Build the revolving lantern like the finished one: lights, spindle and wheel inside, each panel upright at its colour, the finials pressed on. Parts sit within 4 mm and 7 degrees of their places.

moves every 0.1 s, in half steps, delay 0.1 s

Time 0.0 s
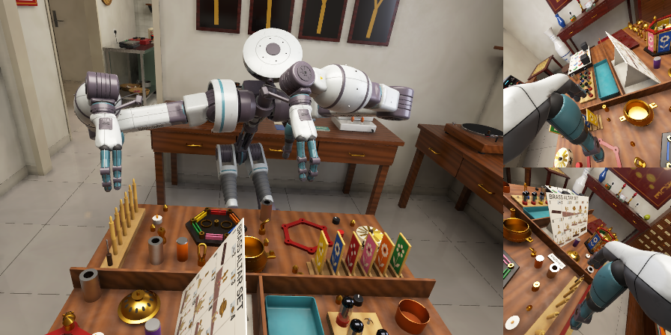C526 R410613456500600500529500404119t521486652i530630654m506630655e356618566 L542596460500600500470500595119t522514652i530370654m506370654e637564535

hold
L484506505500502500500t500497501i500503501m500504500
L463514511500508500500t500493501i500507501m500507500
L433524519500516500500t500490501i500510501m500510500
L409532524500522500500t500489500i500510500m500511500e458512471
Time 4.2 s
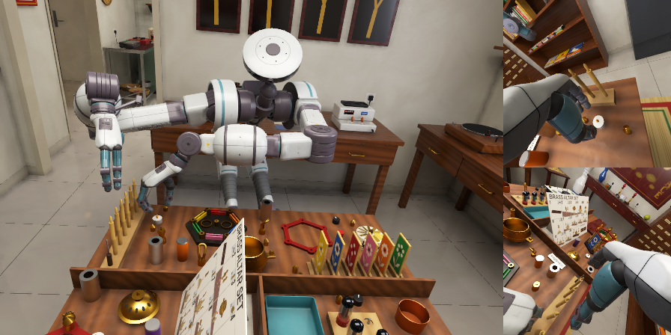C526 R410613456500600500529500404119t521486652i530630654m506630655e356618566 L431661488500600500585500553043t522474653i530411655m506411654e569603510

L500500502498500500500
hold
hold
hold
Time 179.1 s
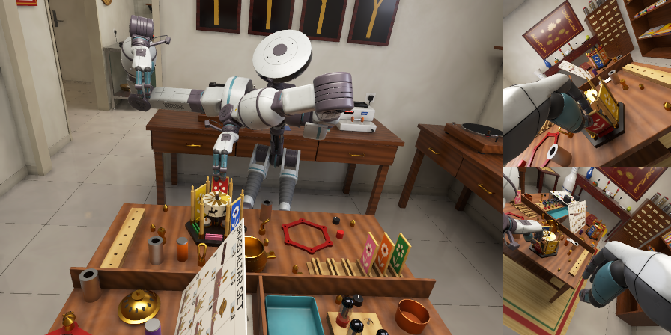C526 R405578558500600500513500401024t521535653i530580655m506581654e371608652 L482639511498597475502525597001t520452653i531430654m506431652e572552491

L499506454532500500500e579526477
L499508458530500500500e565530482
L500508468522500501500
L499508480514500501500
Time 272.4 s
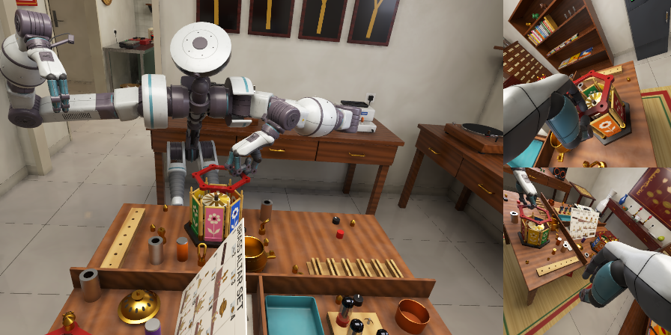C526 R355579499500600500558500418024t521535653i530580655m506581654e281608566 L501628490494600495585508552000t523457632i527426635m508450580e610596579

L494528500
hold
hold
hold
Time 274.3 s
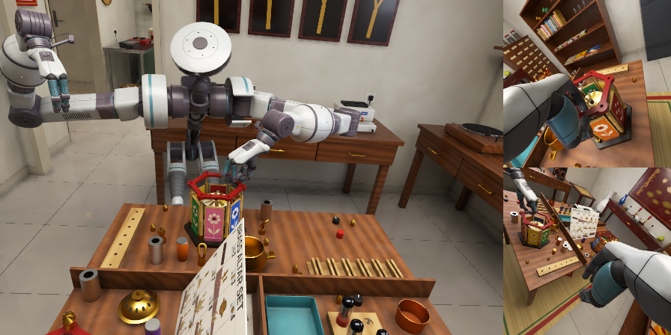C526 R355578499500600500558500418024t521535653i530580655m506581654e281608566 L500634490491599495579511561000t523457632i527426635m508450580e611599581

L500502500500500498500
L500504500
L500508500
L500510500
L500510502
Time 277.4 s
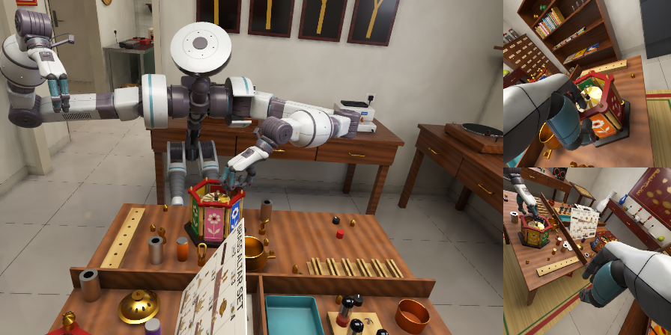C526 R355578499500600500558500418024t521535653i530580655m506581654e281608566 L500640490492600495579510561014t524466633i526417635m509446592e611601582

hold
L500480500
L500460500
L498438500
L498430500e495468490
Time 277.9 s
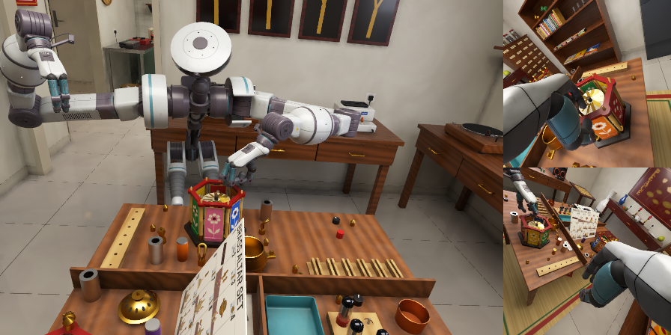C526 R355578499500600500558500418024t521535653i530580655m506581654e281608566 L500633490491599495579510561014t524466633i526417635m509446593e611598581

L500434500e495466492
L502448500
L500472500
L500492500
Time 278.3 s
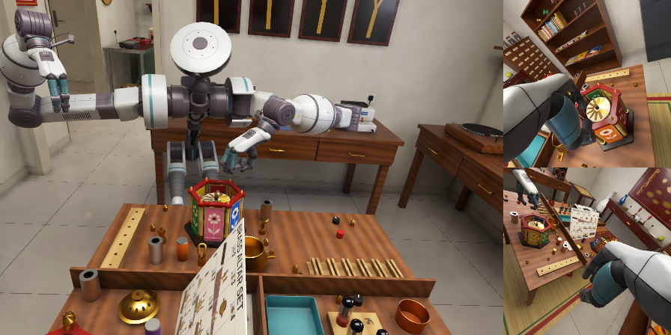C526 R355578499500600500558500418024t521535653i530580655m506581654e281608566 L499623490491599495579510561014t524466633i526417635m509446592e610593580

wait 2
L500500500
Lt500503505i499495507m500500505
Lt500516516i499481517m499498525
Lt501531520i501464518m497473550
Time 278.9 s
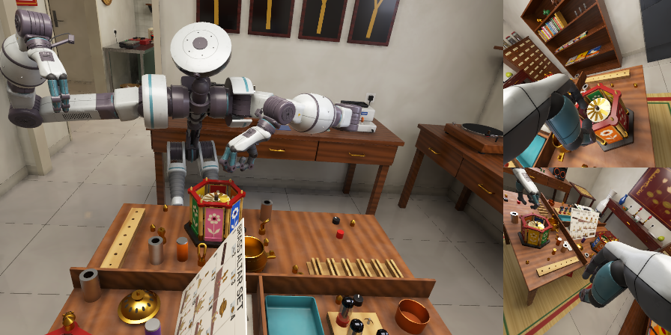C526 R355578499500600500558500418024t521535653i530580655m506581654e281608566 L499623490491599495579510561017t524468636i525414640m509446596e610593580

Lt501537514i503465510m497433553
Lt498532503i506474501m498436534
Lt496518498m500454511
Lm501479500
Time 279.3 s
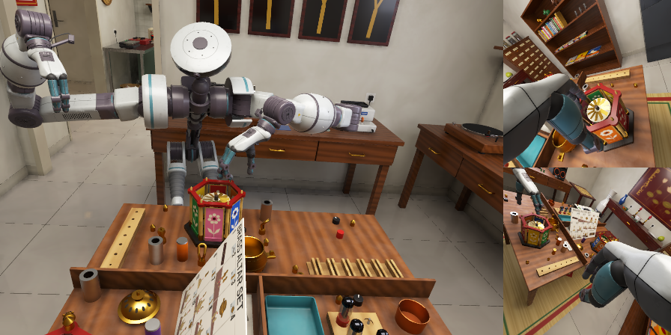C526 R355578499500600500558500418024t521535653i530580655m506581654e281608566 L499623490491599495579510561110t524509653i529372654m505384655e610593580

hold
Lt500501500
hold
hold
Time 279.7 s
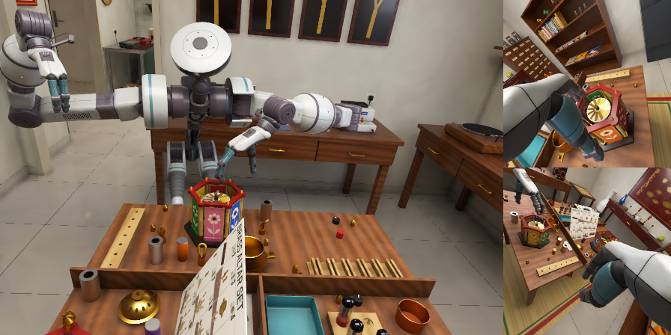C526 R355578499500600500558500418024t521535653i530580655m506581654e281608566 L499623490491599495579510561119t521514652i530370654m506370654e610593580

L506492494500502500500t500491502i500503501m500504501
L513486489500504500500t500488501i500506501m500508500
L519486485500506498500t500486501i500509501m500511500
L521490483500506498500t500489500i500510500m500511500
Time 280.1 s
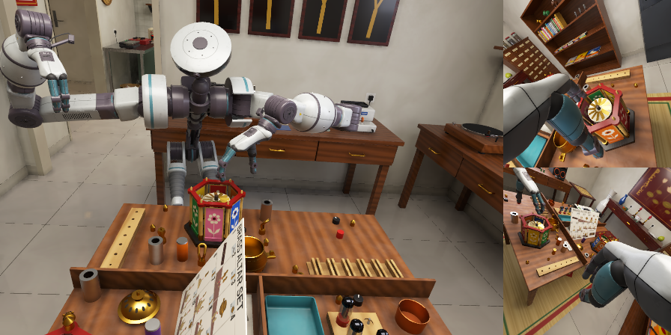C526 R355578499500600500558500418024t521535653i530580655m506581654e281608566 L501621489491600495580510559108t522504653i530375655m506376654e610593580

L530502472500510498500t500490500i500510500m500511500
L540514463502514498500t500490500i500510500m500511500
L545524459502518498500t500489500i500510500m499511500
L547526457502520496500t500488500i500511500m499511500e493516482
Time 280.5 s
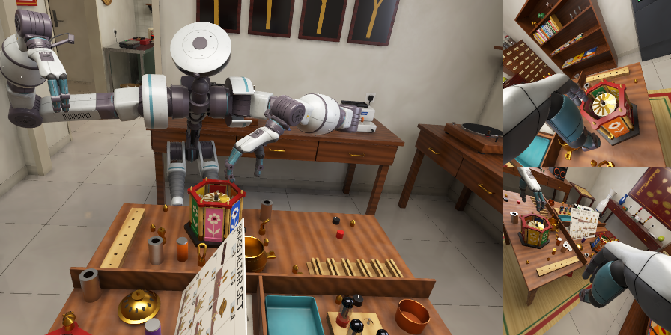C526 R355578499500600500558500418024t521535653i530580655m506581654e281608566 L508622483493600496585508553081t522491653i530388655m506390654e610596578

L549532457500522496500t500490500i500511500m500511500e491514481
L549536459500524496500t500491500i500511500m500511500e488516477
L547542461500524496500t500492500i500511500m500511500e488520477
L542550461502524494500t500492500i500511500m500511500e486522473
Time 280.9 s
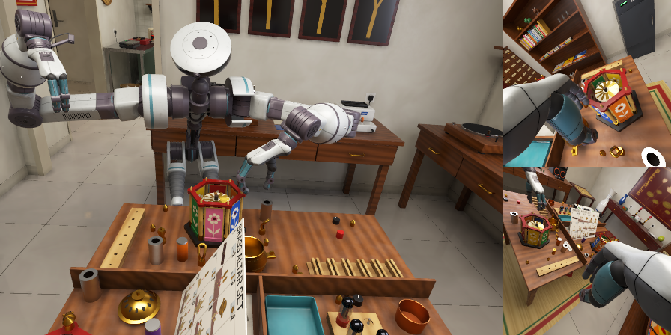C526 R355578499500600500558500418024t521535653i530580655m506581654e281608566 L518628475494600497592506538055t522479653i530402655m506404654e608600574

L538556465502524494500t500491500i500511500m500510500e484522469
L534560470502526494500t500498500i500506500m500505500e484524471
L526562476500524496500t500497500i500505500m500503500e484526473
L521562481500520496500e484524475
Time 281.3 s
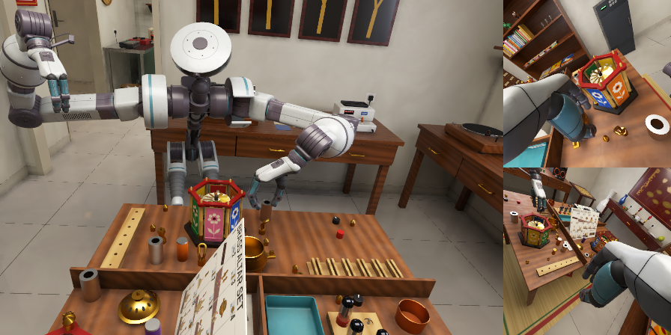C526 R355579499500600500558500418024t521535653i530580655m506581654e281608566 L526640469497600499598503521037t522471654i530414655m506414654e605605568

L515566487500518496500t500495499i500504499m500502500e487524481
L511564489500518496500t500498500i500501500m500501500e487524481
L508556493500514496500i500499500e491520489
L504548496500508498500
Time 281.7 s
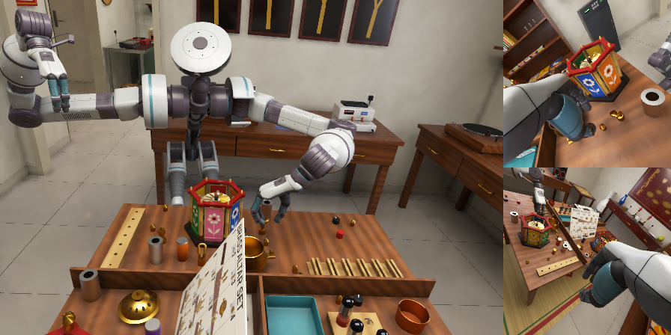C526 R355578499500600500558500418024t521535653i530580655m506581654e281608566 L529653466499600500600501508031t522468653i530417655m506416654e602610564

L502540498500504498500i500499500
L500536500500504498500
L500520500
L500508500
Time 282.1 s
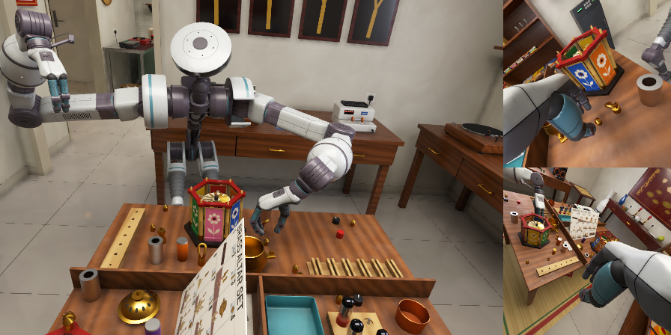C526 R355578499500600500558500418024t521535653i530580655m506581654e281608566 L530661466500600500600500504032t522468654i530416655m506416654e602613564

hold
hold
hold
L500510506
L501524510502500500500
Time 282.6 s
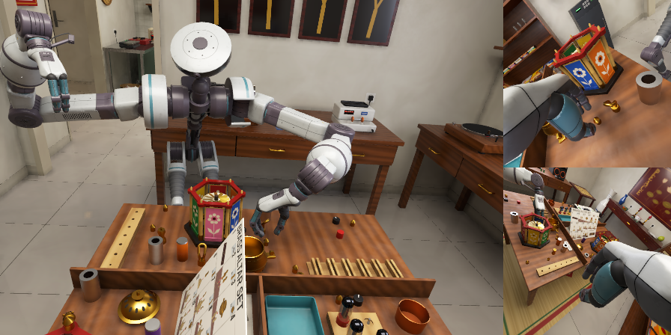C526 R355578499500600500558500418024t521535653i530580655m506581654e281608566 L530662466500600499600500504032t522468654i530416655m506416654e602613564

L501538510
L500542506e500512504
L500542504e500512504
L500536502e500512504
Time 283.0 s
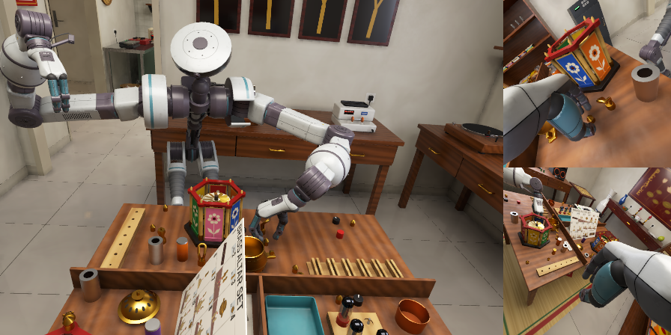C526 R355578499500600500558500418024t521535653i530580655m506581654e281608566 L530670467500600500600499504032t522469654i530416655m506416654e602616565

L500522500
hold
hold
hold
Lt500495500i500503500m500503500
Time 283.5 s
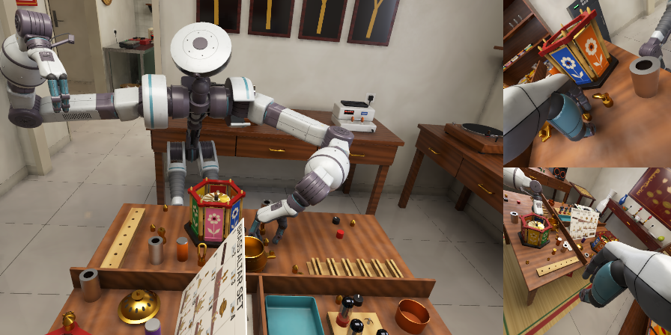C526 R355578499500600500558500418024t521535653i530580655m506581654e281608566 L530673467500600500600500504032t522469654i530416655m506416654e602617565

Li501503500m500504499
Lt500494500i501503500m500504499
Lt500494500i501504500m500505499
Lt500494499
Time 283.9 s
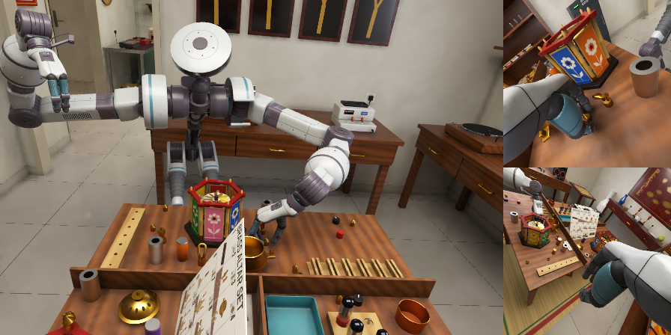C526 R355578499500600500558500418024t521535653i530580655m506581654e281608566 L530673467500600500600500504022t522462654i531419655m506421653e602617565

Lt501493499i500504499m500504499
Lt501493499i499505499m500504499
Lm500504499
Lt500494499i500504499m500504499
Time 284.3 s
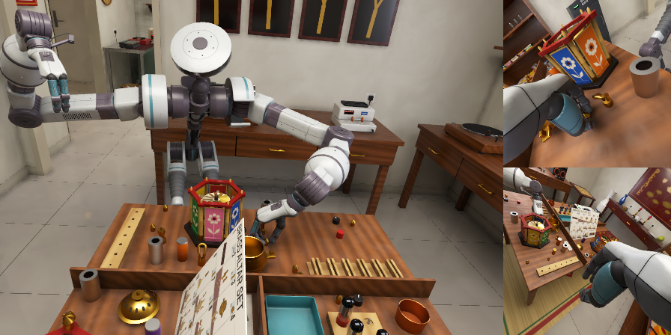C526 R355578499500600500558500418024t521535653i530580655m506581654e281608566 L530673467500600500600499504011t523456653i530424654m506425653e602617565

Lt500493499i500505499m500504499
Lt499492498
Lt499491498
L500498500i500503499
